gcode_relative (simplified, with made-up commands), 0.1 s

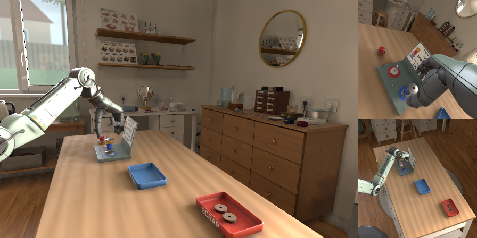R 396 571 117, 0 0 -100, 57 82 0, 72, tips 20 9 149, 31 103 150, 8 97 150, -13 49 80. Base. Camera 698 -331 345, 0 98 -18, 100 0 2

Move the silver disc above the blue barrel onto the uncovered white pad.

G91 G1 X0.7 Y-1.4 Z-1.0 A0.0 B0.0 C0.0 S54.1
M100 (thumb) 0.0 3.1 0.0
M100 (index) 0.0 -3.6 0.0
